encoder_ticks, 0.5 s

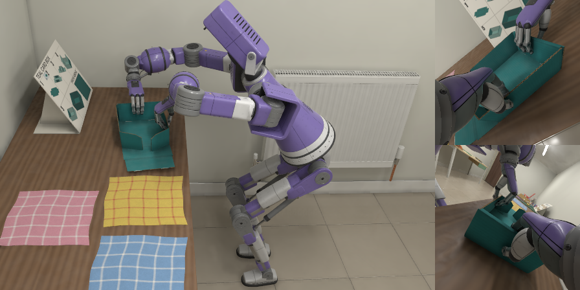R joints -57 137 84 57 146 -81 -93, 587 -190 44, -4 27 -96, -15 95 28, 10, tips 15 38 122, 21 62 125, 4 63 124, -13 64 121. L joints 141 17 -102 115 69 -81 102, 470 -45 61, -12 -1 -99, -99 0 12, 0, tips 15 -40 124, 19 -53 124, 3 -51 125, -12 -48 121. Torso joints 267. Base. Camera 471 1662 1051, -11 -84 -54, -99 9 6
1403,3609,3007,2700,3709,1126,992,10,15,38,122,21,62,125,4,63,124,-13,64,121,3652,2237,884,3361,2837,1122,3208,0,15,-40,124,19,-53,124,3,-51,125,-12,-48,121,267,0,0,2048

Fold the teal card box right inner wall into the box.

1447,3614,2962,2763,3630,1174,1053,0,19,60,112,20,49,119,5,57,121,-12,61,120,3646,2235,878,3357,2832,1125,3210,0,16,-70,109,20,-38,117,4,-44,122,-12,-43,118,266,0,0,2048
